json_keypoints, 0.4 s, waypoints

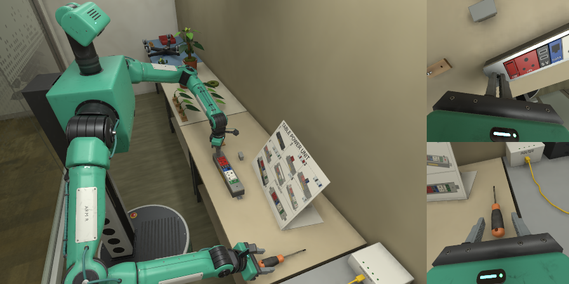R 580 -516 58, 82 13 -56, 17 -99 1, 60. L 519 97 61, -2 1 -100, -43 -90 0, 7. Base. Camera 362 -911 942, 10 78 -62, 99 -16 -4
{"right": {"points": [481.2, -532.1, 125.2, 572.9, -476.6, 58.1, 586.2, -555.4, 58.6]}, "left": {"points": [521.7, 96.1, 180.8, 513.0, 84.7, 60.9, 524.7, 109.2, 60.8]}, "base": [0.0, 0.0, 0.000]}

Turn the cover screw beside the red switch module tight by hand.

{"right": {"points": [481.2, -532.0, 125.3, 572.9, -476.5, 58.2, 586.2, -555.4, 58.7]}, "left": {"points": [522.4, 96.8, 182.4, 527.4, 78.4, 62.3, 515.5, 114.8, 62.4]}, "base": [-0.1, 0.0, 0.000]}
